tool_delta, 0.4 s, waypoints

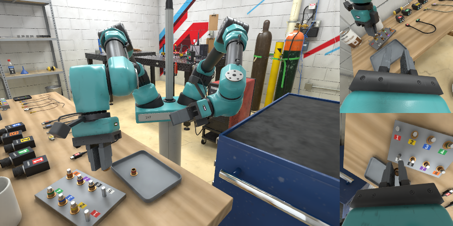R -160 277 380, 14 93 -34, -98 17 7, 13. L 16 241 564, -94 23 -26, -12 49 87, 25. Camera 1250, 0 37 93, 100 0 0

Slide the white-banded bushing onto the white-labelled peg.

R518499522486509483487 L500500500500500500500
